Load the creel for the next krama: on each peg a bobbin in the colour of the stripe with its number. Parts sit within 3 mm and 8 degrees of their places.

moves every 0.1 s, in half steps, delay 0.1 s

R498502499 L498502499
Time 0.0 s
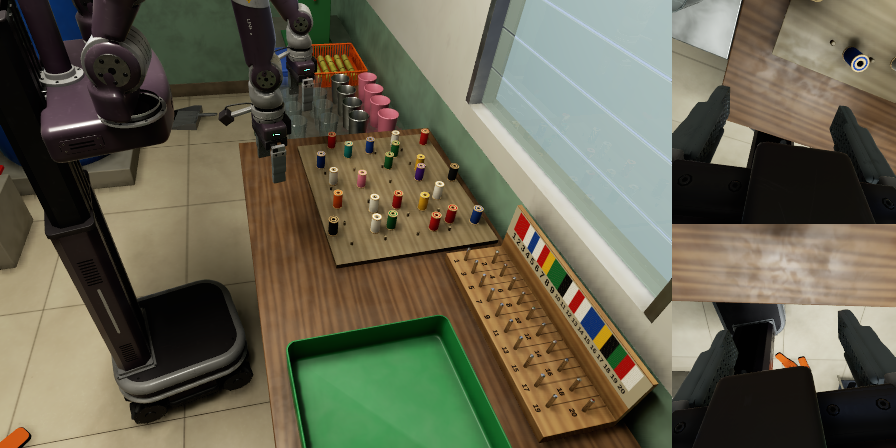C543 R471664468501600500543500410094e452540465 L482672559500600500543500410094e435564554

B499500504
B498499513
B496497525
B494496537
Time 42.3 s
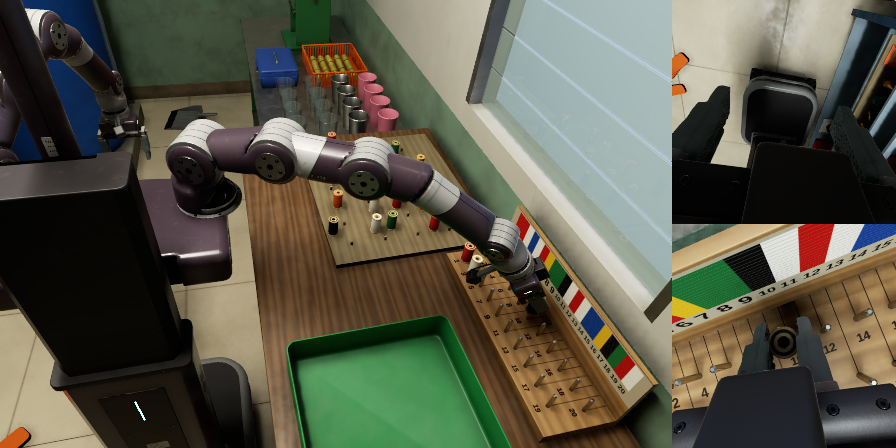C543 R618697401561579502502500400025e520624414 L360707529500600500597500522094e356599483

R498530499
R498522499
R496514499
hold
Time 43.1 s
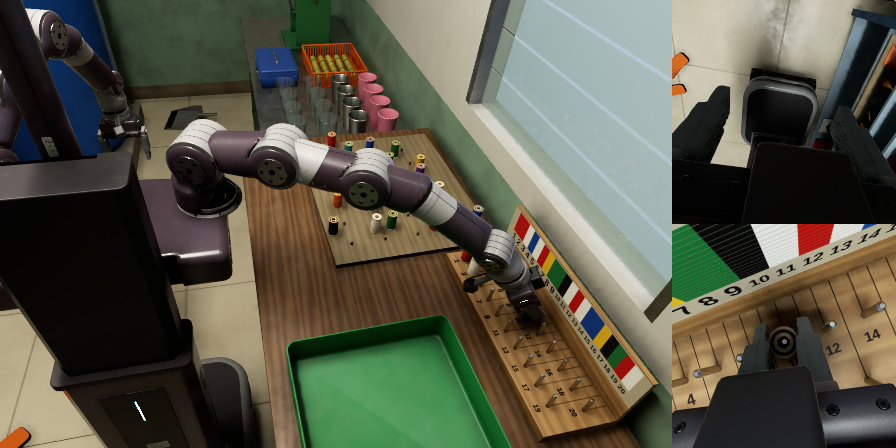C543 R618702401561579501502500400033e520629414 L360707529500600500597500522094e356599483

R498500499500500500500
hold
R498494499
R498484499
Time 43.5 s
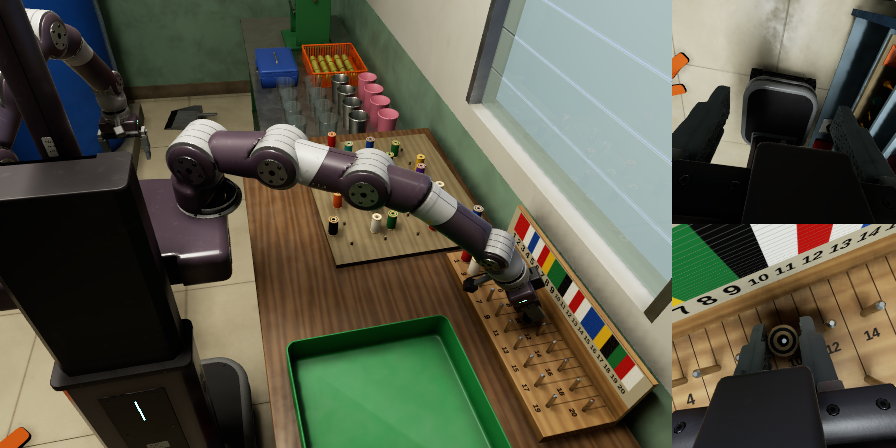C543 R618701401561579501502500400030e520628414 L360707529500600500597500522094e356599483

R498470499
R498458499
R494454509
R484458523498500501500
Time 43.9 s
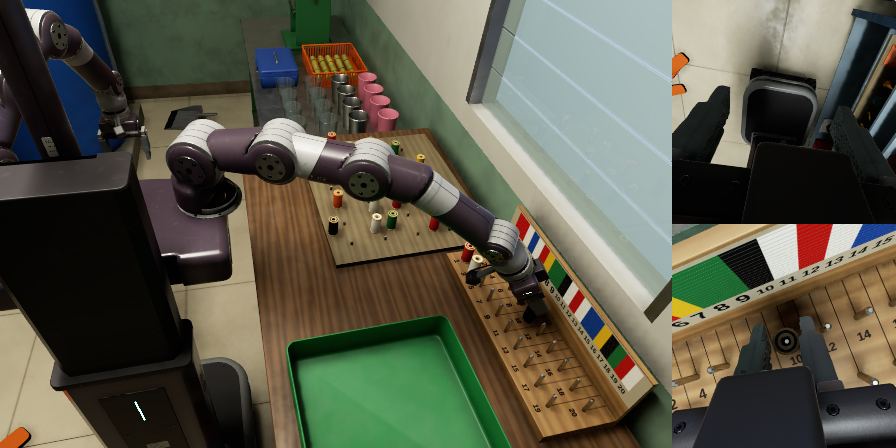C543 R617692402561579501502500400030e520621415 L360707529500600500597500522094e356599483

R468468543491500504505
R454482566486498507500
R443494582488496507500
R437498591492492506500
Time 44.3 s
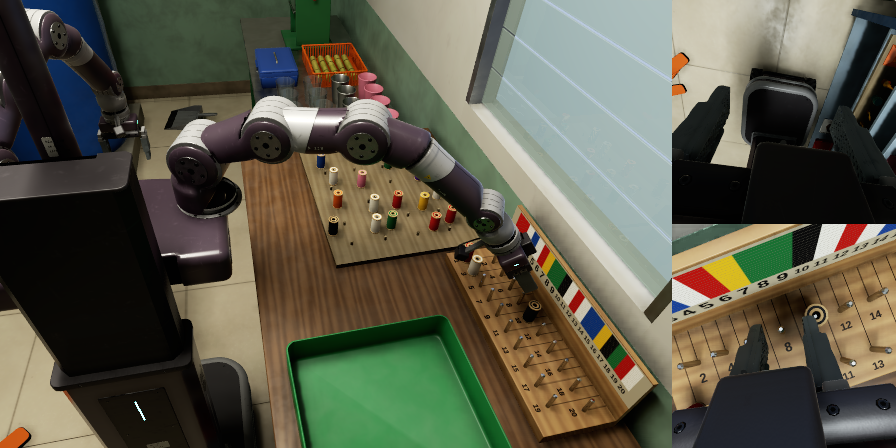C543 R609689415559581495503492400035e517605424 L360707530500600500597500522094e356599483

R436500593497488503500
R436502593501486504500
R436502595503484505500
R438502593501484504500
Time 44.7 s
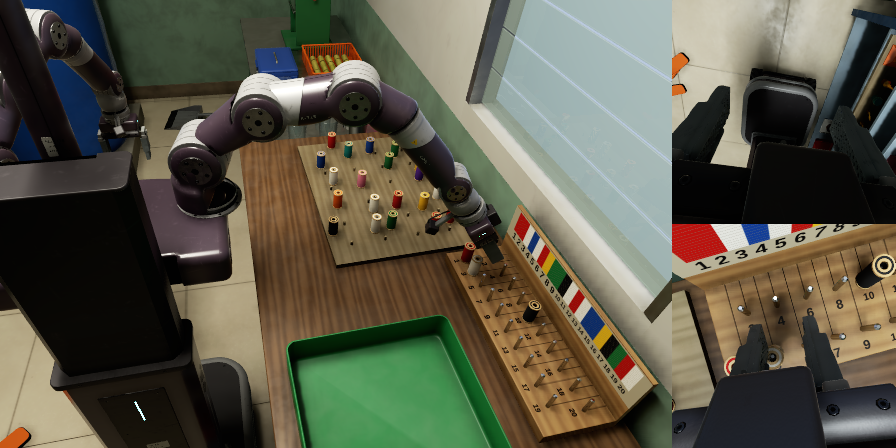C543 R593688437557582502515492401035e511594433 L360707530500600500597500522094e356598483

R438502593501484504500
R435502597503482505500
R435502599503482505500
R435502599502480507500
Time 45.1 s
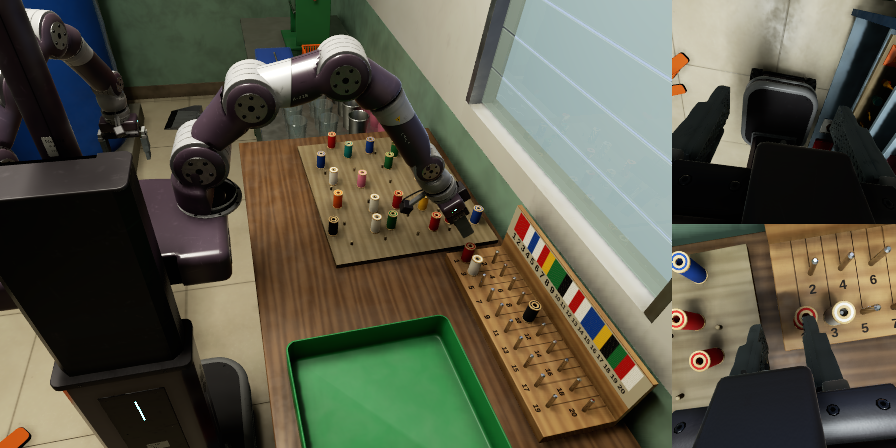C543 R582688454554583509526493404035e505588442 L360707530500600500597500522094e356598483

R435502599500480506500e481476547 Le501500498
R434502601503480505500
R434502601503480505500
R434502601500480506500
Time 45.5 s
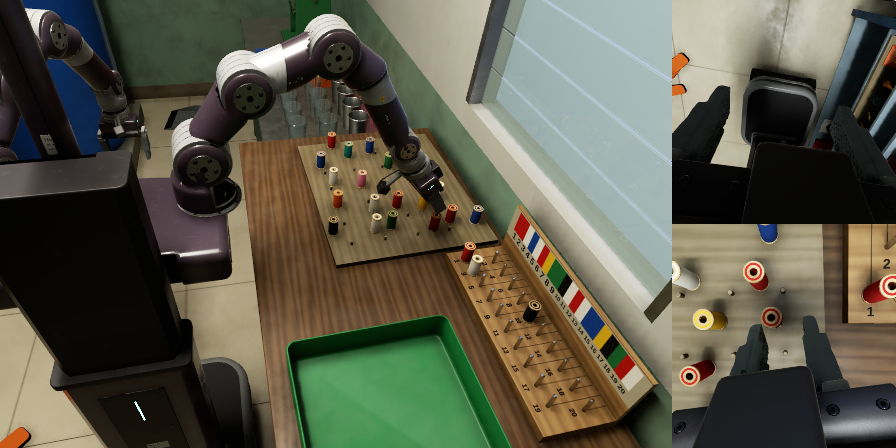C543 R569688475550585517539495408035e501584452 L360707530500600500597500522094e356599483

R434502601500478506500
R432504600500478506500
R432502600500478506500e464504544 Le499500502
R432502602500476506500e462508542 Le499500502
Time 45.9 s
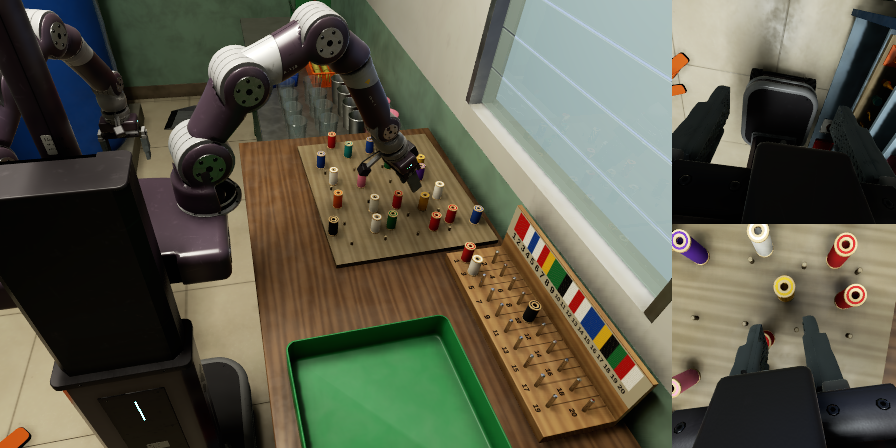C543 R553688497542587524555497417035e494583461 L360707530500600500597500522094e356598483

R432500600501476504500e464506542 Le499500502
R432500600501476504500
R434500601500478506500
R433502598498478506500
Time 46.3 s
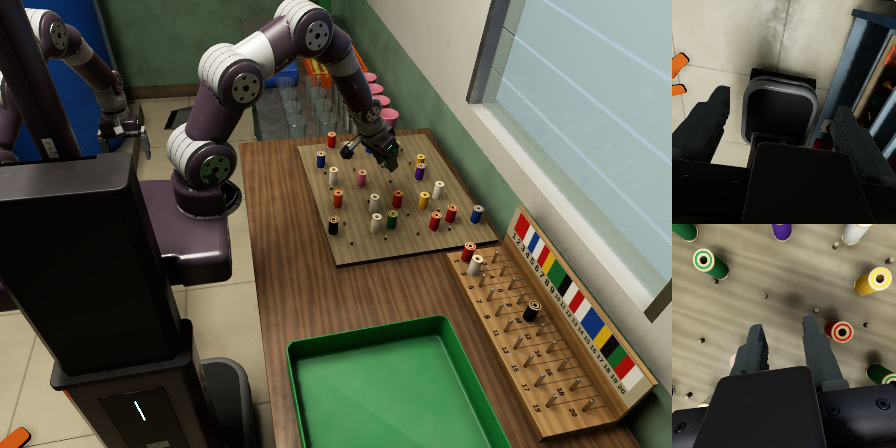C543 R541688515535589530567498426035e488584470 L360707530500600500597500522094e356598483

R435500599499478504500
R435500597499478504500
R436500595499478504500
R434504594501478502500
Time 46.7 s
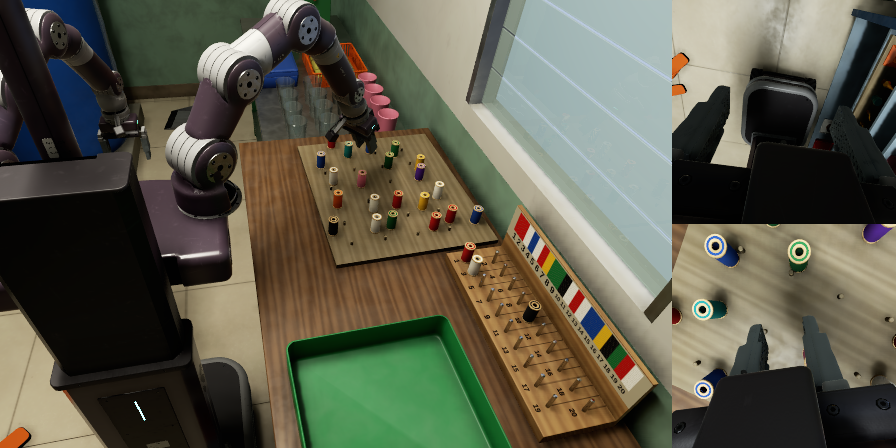C543 R526688538527590534579499439035e482586480 L360707530500600500597500522094e356598483

R434510594501478502500
R439518591499480502500
R442524586499480502500
R446526581501482502500
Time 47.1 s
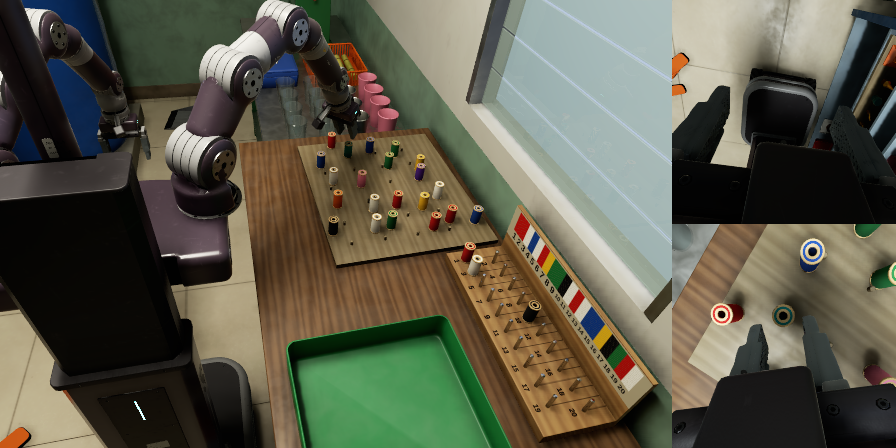C543 R515691555522591536586499450035e476593490 L360707530500600500597500522094e356598483

R451520568501486502500
R464512550502490501500
R478506529502492501500
hold
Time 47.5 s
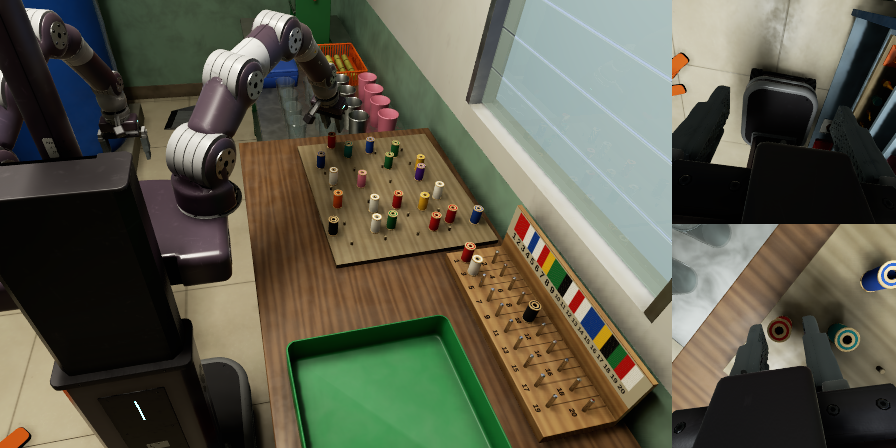C543 R507695567518591538590500457035e473599496 L360707530500600500597500522094e356598483

R498500501
hold
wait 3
R501498496
hold
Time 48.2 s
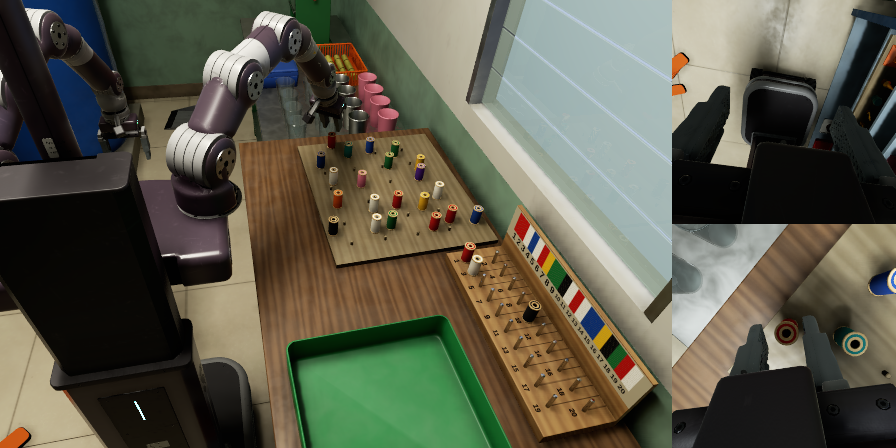C543 R507695567517591538590501457035e473600496 L360707530500600500597500522094e356598483

hold
hold
R500514500501500498500
R499526502
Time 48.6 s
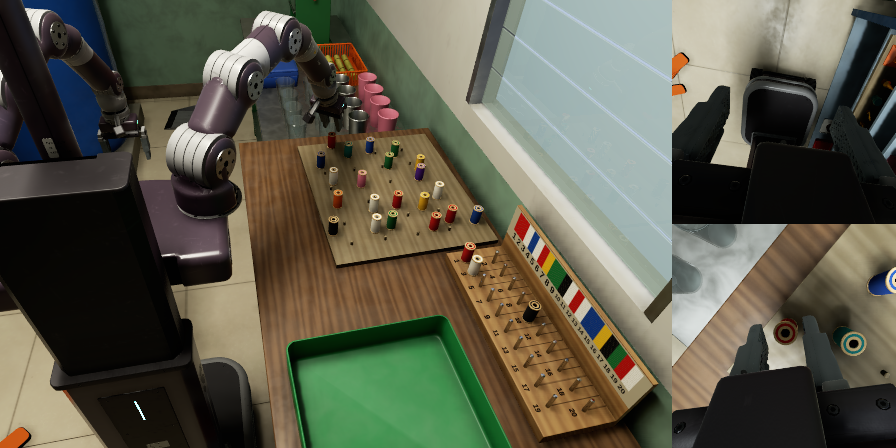C543 R507696567518591538590500457035e473600496 L360707530500600500597500522094e356598483

R498538499
R499542498
R499536498
R499528498
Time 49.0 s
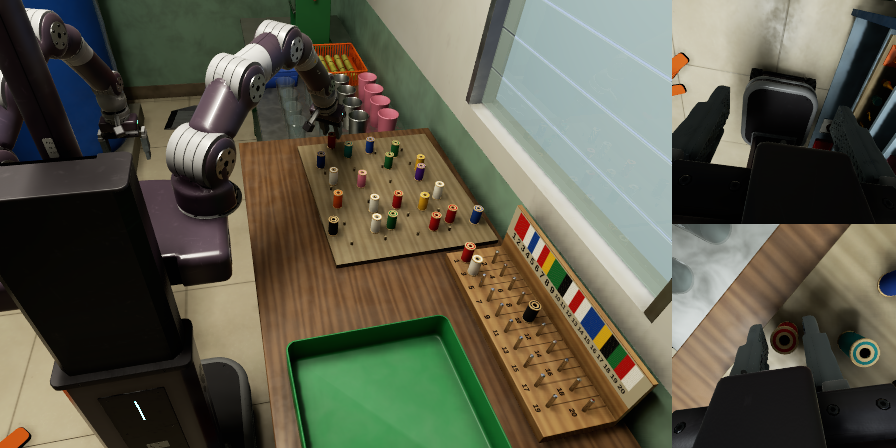C543 R507703567518591538590500457035e474606498 L360707530500600500597500522094e356598483

R499516498
R499508498
R499502498
hold
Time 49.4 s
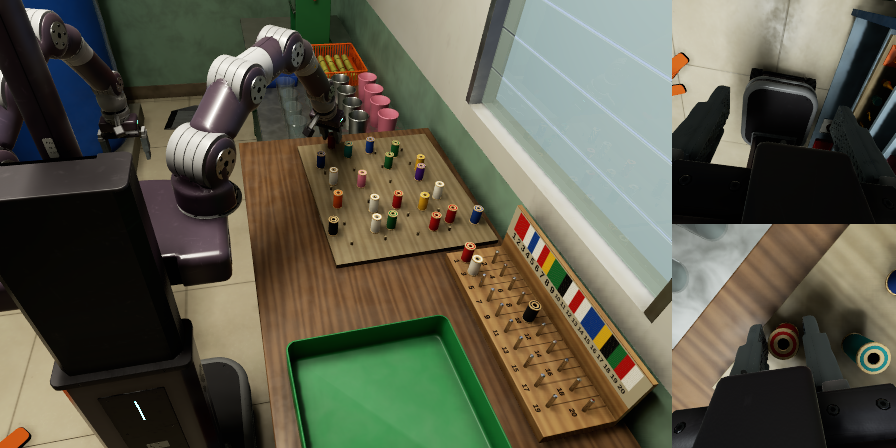C543 R507706567518591538590500457035e474608499 L360707530500600500597500522094e356598483

R499500498500500500487
hold
hold
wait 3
R501490498
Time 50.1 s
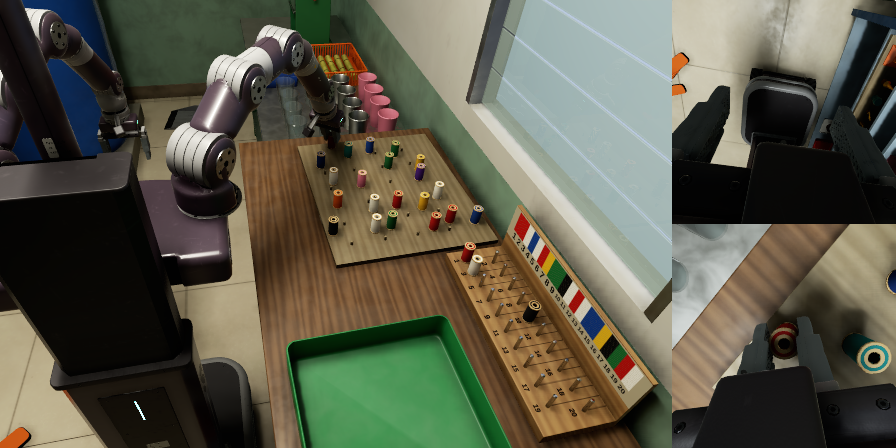C543 R507706567518591538590500457025e474608499 L360707530500600500597500522094e356598483

R501478498
R499462498
R499450496
R504436491500502500500
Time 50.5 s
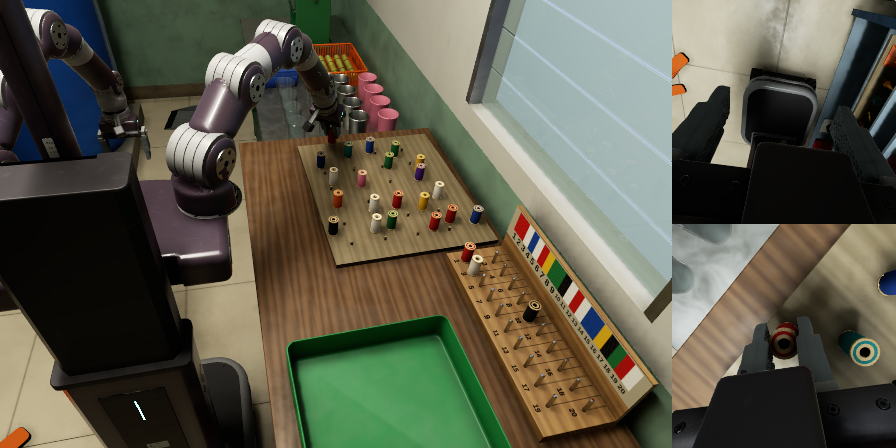C543 R507697567518591538590500457025e474602497 L360707530500600500597500522094e356598483

R513430481500504500500
R532442459500510500500
R550460437500514500500
R562478421500518500500
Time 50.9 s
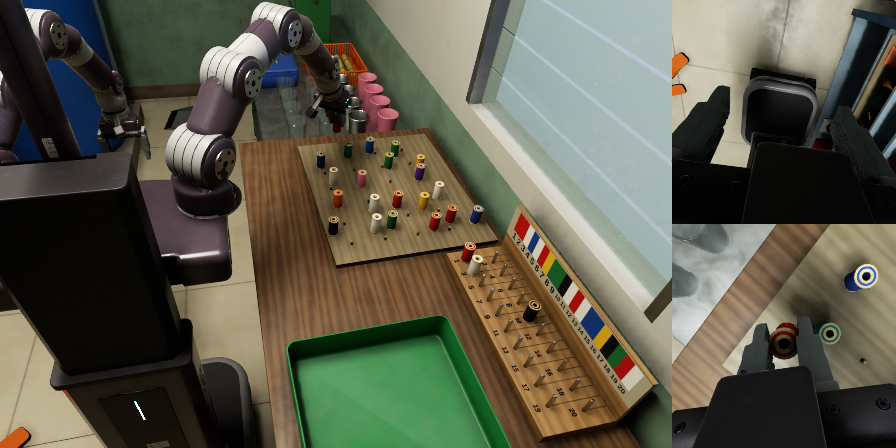C543 R513686559521590538588500452025e475592490 L360707530500600500597500522094e356598483

R568494413498522499500
R571500409498522499500
R571502409498522499500
R571500409500524500500
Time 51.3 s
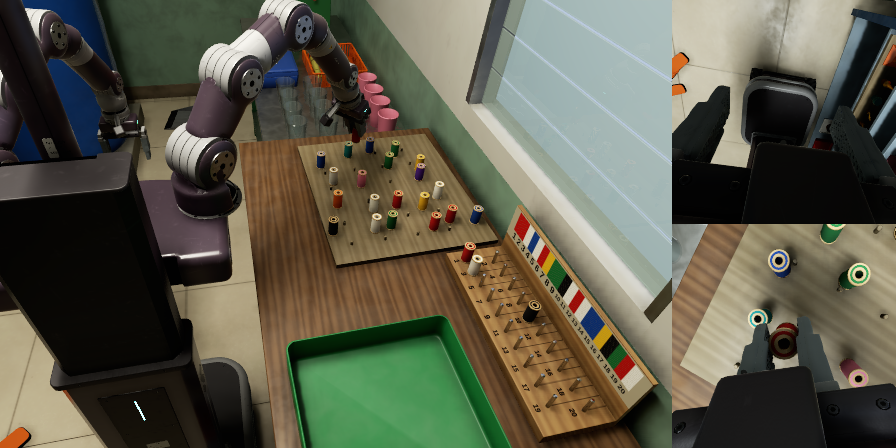C543 R528685541526591534579500439025e481587481 L360707530500600500597500522094e356598483

R571502409500524500500
R572502407498524499500
R571502409498526499500
R571500409498526499500
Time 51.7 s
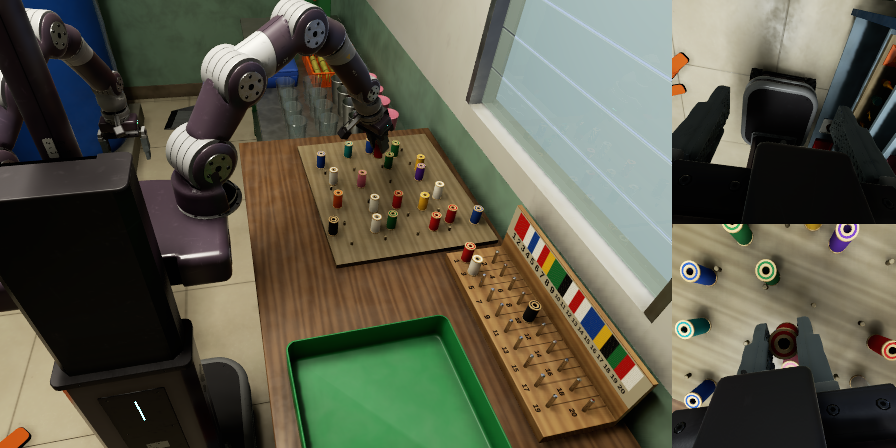C543 R544685522531591528567501425025e488585472 L360707530500600500597500522094e356598483

R572500407501526498500
R572500407501524498500
R572502407498524499500
R571502409498524499500
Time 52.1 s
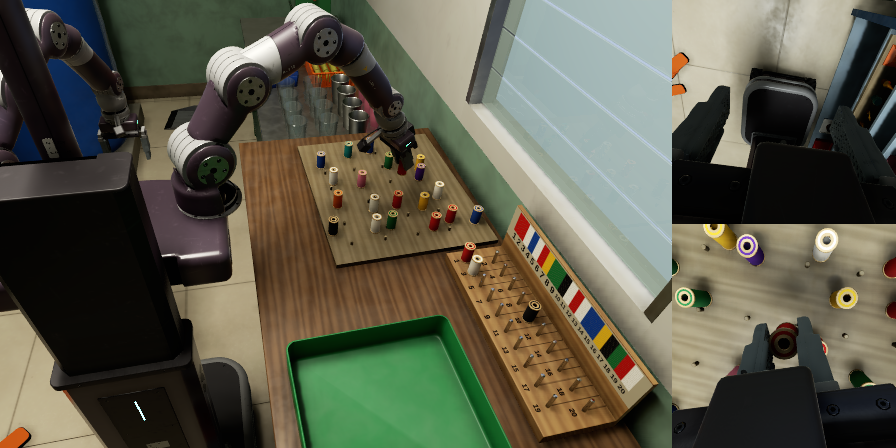C543 R559685503535591522552500415025e495586464 L360707530500600500597500522094e356598483

R571502409501524498500
R572500407501524498500
R570500409498524499500
R571502409498524499500
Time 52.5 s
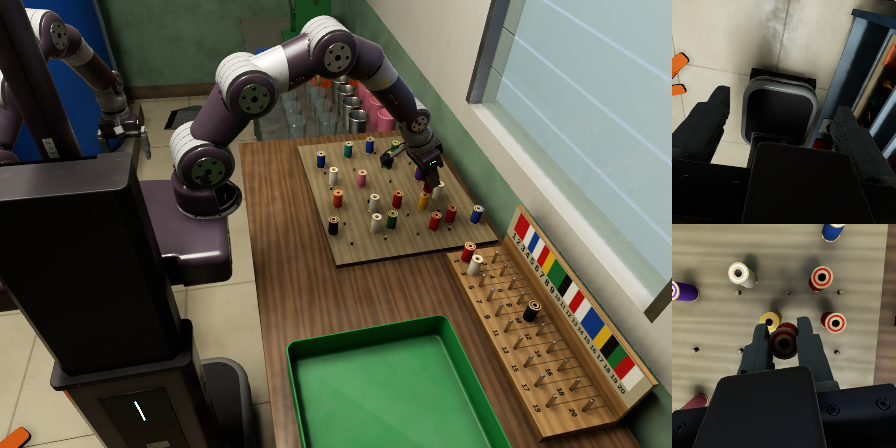C543 R577685481539591515534500406025e502589455 L360707530500600500597500522094e356598483

R571502411499522498500
R570502409499520498500
R570500407501520498500
R570502409500520500500
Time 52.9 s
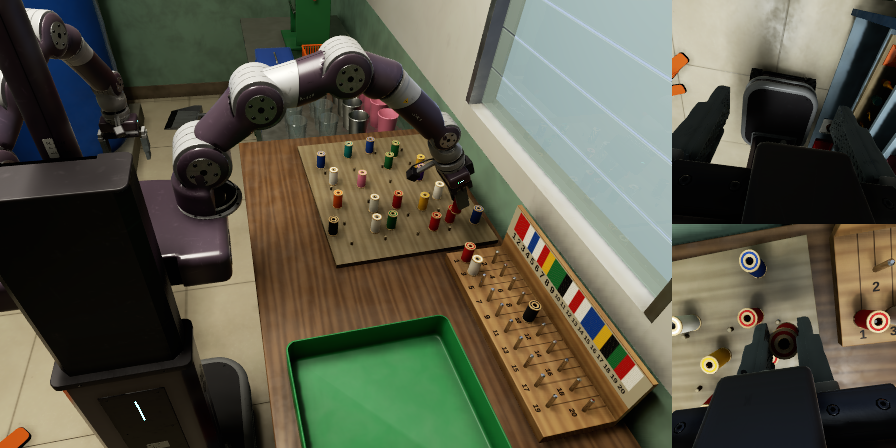C543 R592685462541591509520501402025e510595447 L360707530500600500597500522094e356598483

R571502411498520499500
R565510418499518498500
R557518426501514498500
R543516445501510498500
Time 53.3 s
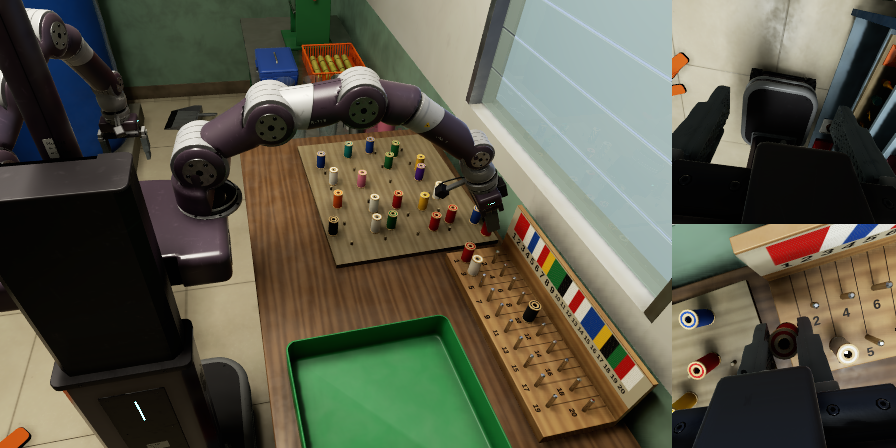C543 R604687447541591504509500400025e517607439 L360707530500600500597500522094e356598483

R531510461499508498500
R514504479
R502502492
hold
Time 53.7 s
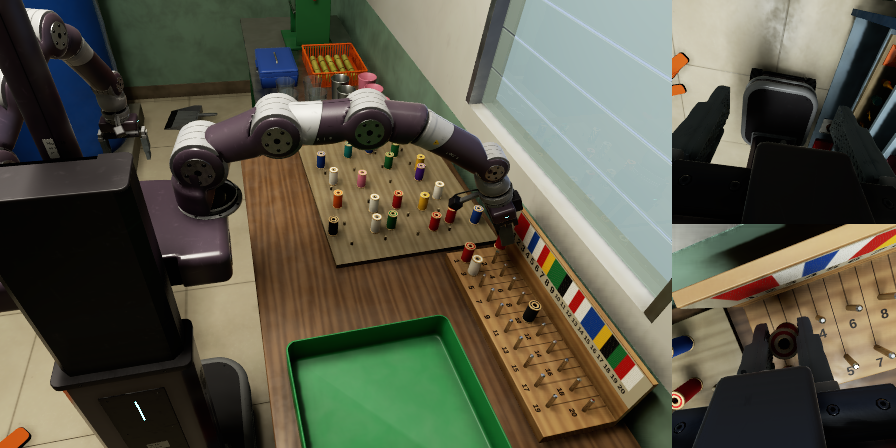C543 R608688442542591502506500400025e519612437 L360707530500600500597500522094e356598483

hold
hold
hold
R498500501
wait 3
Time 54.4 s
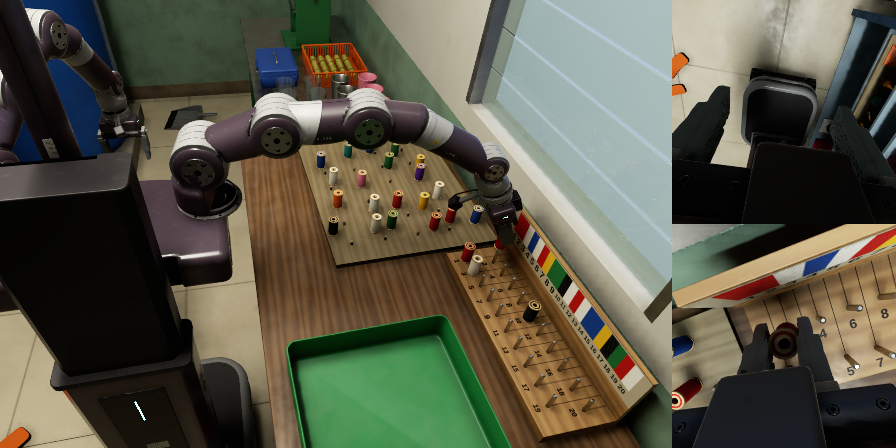C543 R608688442542591502506500400025e519612437 L360707530500600500597500522094e356598483

R498508499
R499516498
R499518498
R499516498
R498516499
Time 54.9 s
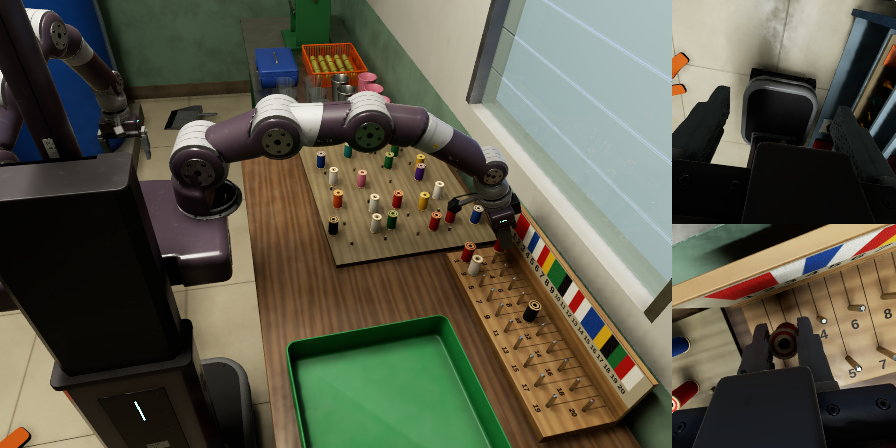C543 R608691442542591502506500400025e520614437 L360707530500600500597500522094e356598483

R498518499
R498526499
R498532499
R498532499
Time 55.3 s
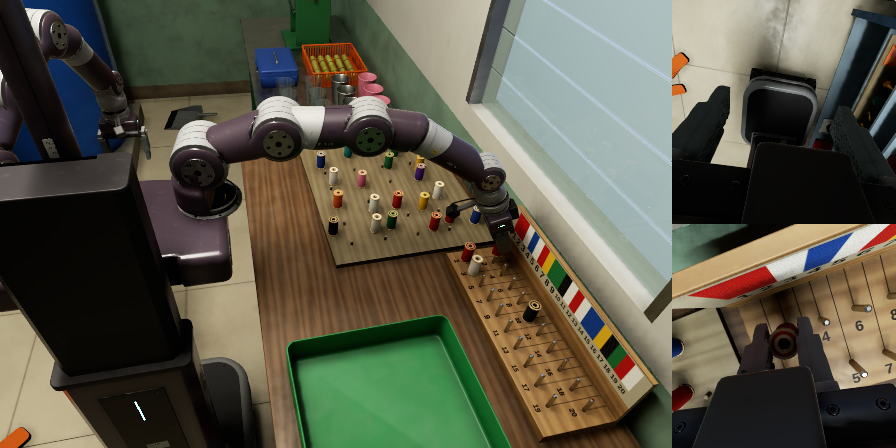C543 R608696442542591502506500400025e520618437 L360707530500600500597500522094e356598483

R498530499
R498522499
R498514499
hold
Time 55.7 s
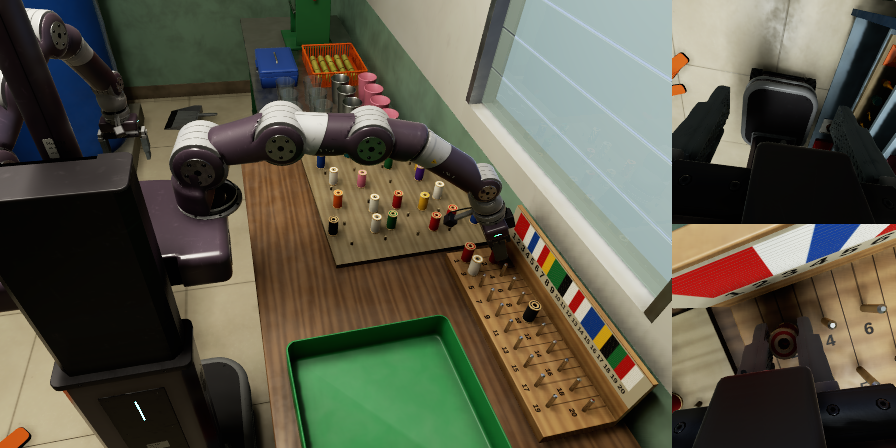C543 R608702442542591502506500400025e521621437 L360707530500600500597500522094e356598483

hold
R497500497
hold
R498500499500500500510
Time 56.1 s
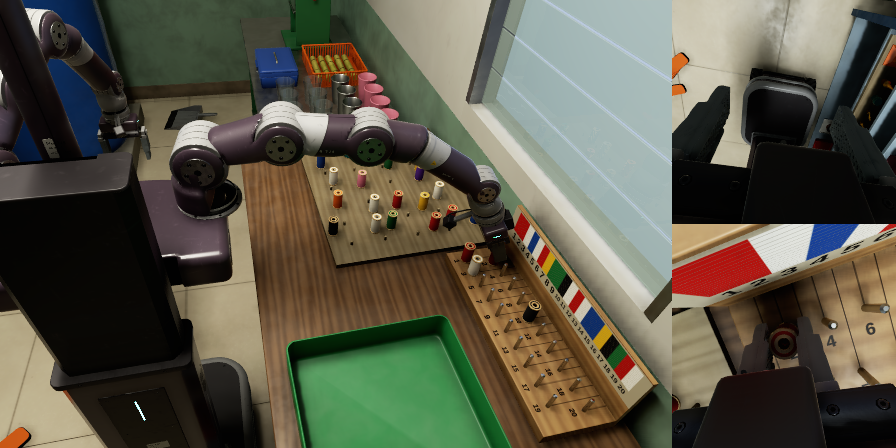C543 R608702442542591502506500400025e521621437 L360707530500600500597500522094e356598483

R498500499500500500505
hold
hold
R498498499
R498488499
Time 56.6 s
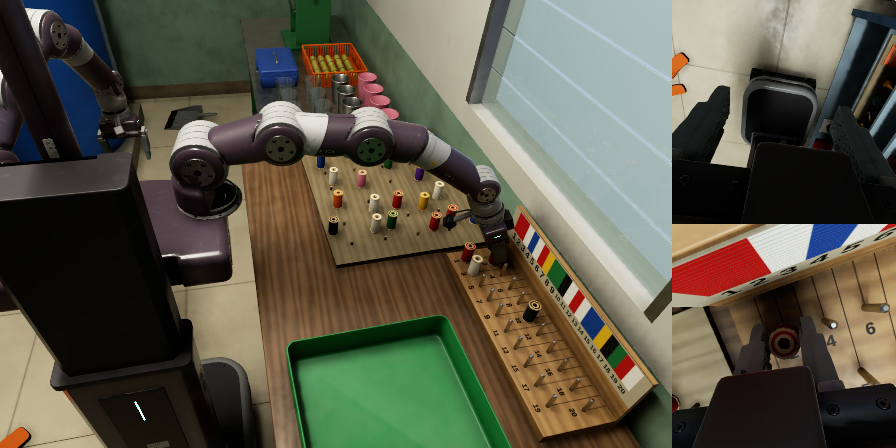C543 R608702442542591502506500400030e521621437 L360707530500600500597500522094e356598483

R498478499
R499466498
R498456501
R497454518500498500500
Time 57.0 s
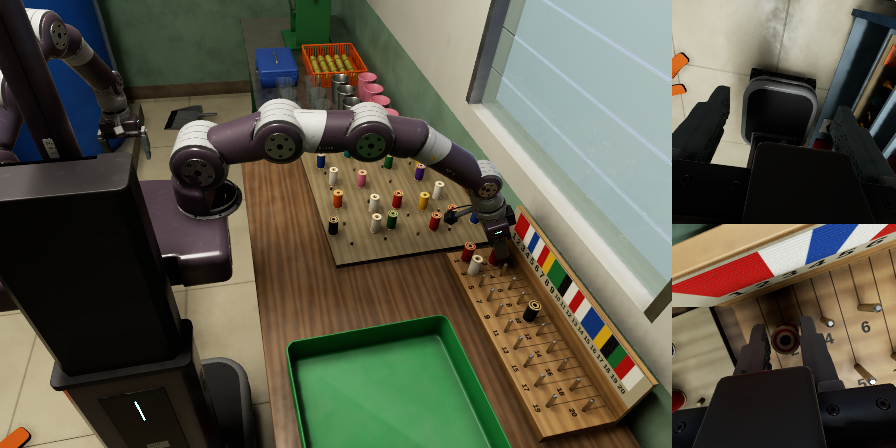C543 R608696442542591502506500400030e520616437 L360707530500600500597500522094e356598483

R498460539501494498504
R496476569501488496500
R494490594502482494500
R493504606502480494500
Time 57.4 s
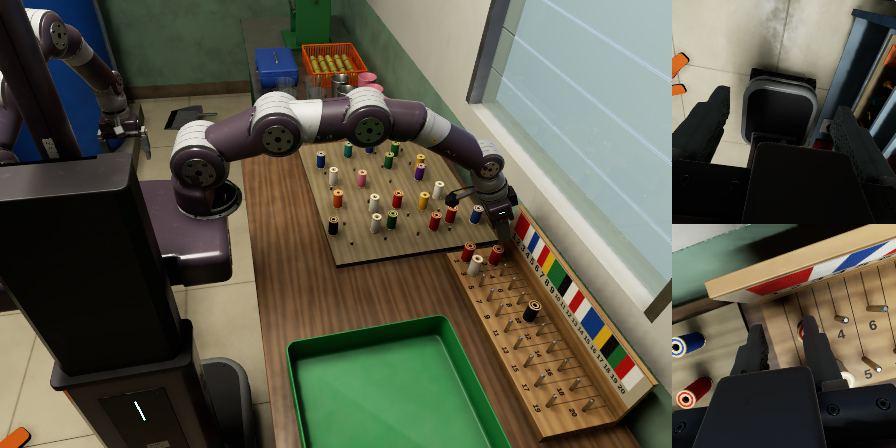C543 R608689453544590505512500401034e518612443 L360707529500600500597500522094e356598483

R495512604502482492500
R495524596502484492500
R494530585502486492500
R496522563503488495500
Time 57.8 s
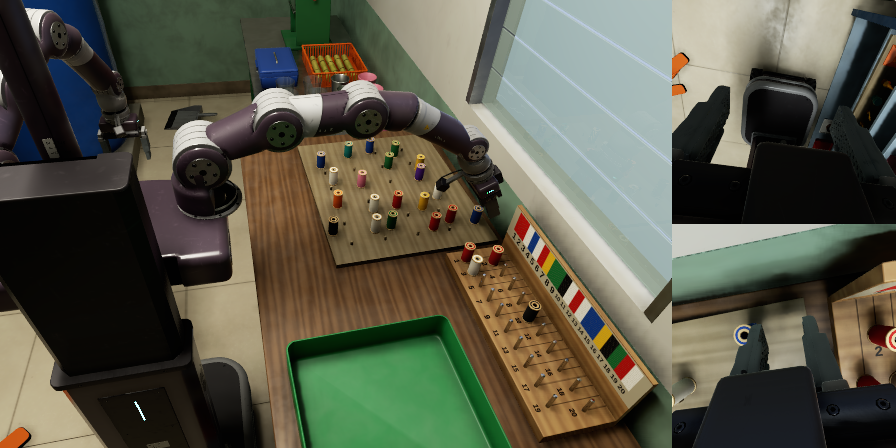C543 R607693475547587512525499403034e518617453 L360707530500600500597500522094e356598483

R497512543502492499500
R496504522
hold
hold
